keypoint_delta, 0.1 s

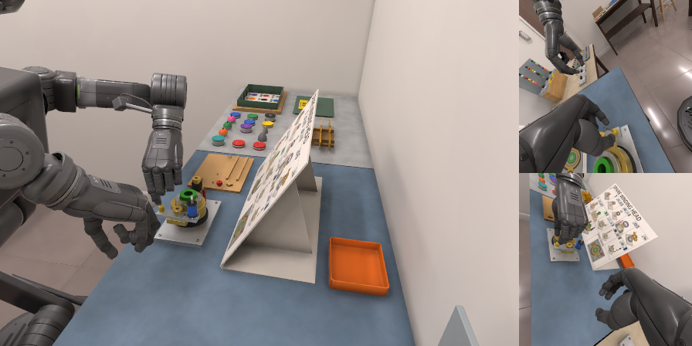R -191 370 413, 0 100 1, 82 0 57, 22, tips 15 28 125, 23 65 125, 6 65 126, -10 40 66, -21 39 59. L -198 424 634, 0 100 -1, 0 1 100, 8, tips 15 -30 124, 15 -64 125, 7 -43 71, -10 -41 64, -22 -40 58. Base. Camera 533, 2 50 87, 100 -3 0

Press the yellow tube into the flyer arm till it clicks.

R500500500504500503497500497t500500500i500500500r500500499l500500500 L503477511496501474496497483t500500500i500501500m499500501r500500502l500500501
